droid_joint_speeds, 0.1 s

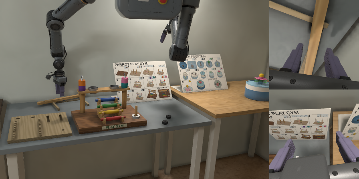R joints -6 -8 6 139 22 -107 -48, 409 -257 435, 47 17 -87, 34 -94 0, 94. L joints 42 48 -88 52 -43 -5 31, 413 487 66, 2 1 -100, 87 49 2, 48. Torso joints 739. Base. Camera -1409 331 615, 94 -19 -28, -19 -98 3

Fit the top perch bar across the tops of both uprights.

[0.00, 0.00, -0.01, 0.00, 0.00, 0.01, 0.01, 0.00, -0.09, -0.43, -0.05, -0.72, 0.14, 0.23, -0.18, 0.49, 0.000, 0.000, 0.000, 0.00]
